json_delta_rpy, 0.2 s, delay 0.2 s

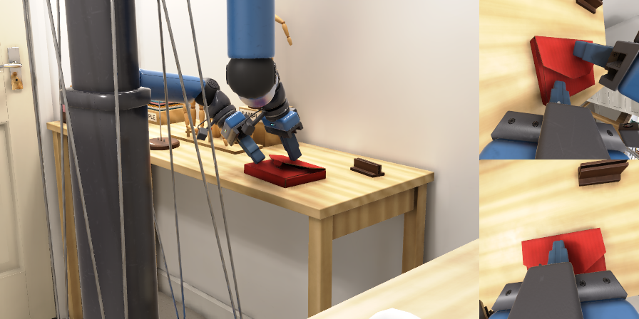R 410 -120 52, 40 -15 -90, -35 -94 0, 0. L 367 -36 41, 6 -68 -73, -58 -61 53, 0. Base. Camera -1030 -946 470, 80 55 -25, 57 -82 -2

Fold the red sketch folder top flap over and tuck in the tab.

{"right": {"position": {"x": 1.4, "y": -0.4, "z": -0.8}}}
